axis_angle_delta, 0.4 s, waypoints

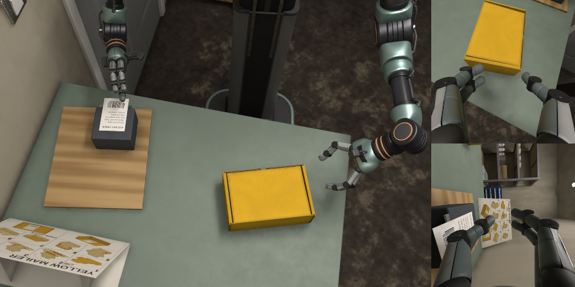R 279 -419 170, 97 24 2, -2 0 100, 27, tips 0 -23 145, 12 21 146, -12 22 146. L 474 179 139, 12 -67 -73, -96 -28 10, 64, tips 0 41 146, 12 -41 147, -12 -39 147. Base. Camera 971 -113 1278, -44 -2 -90, -6 100 1

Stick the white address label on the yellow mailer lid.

right position: -6.7 -6.0 -4.3; rotation: -0.17 0.93 -0.34 6.4; gripper: 2.1; thumb: 0.0 0.2 0.0; index: 0.0 -0.3 0.1; middle: 0.0 -0.3 0.1
left position: 0.0 0.0 0.0; gripper: 6.4; thumb: 0.0 0.0 0.0; index: 0.0 0.0 0.0; middle: 0.0 0.0 0.0
base: 0.0 0.0 0.0
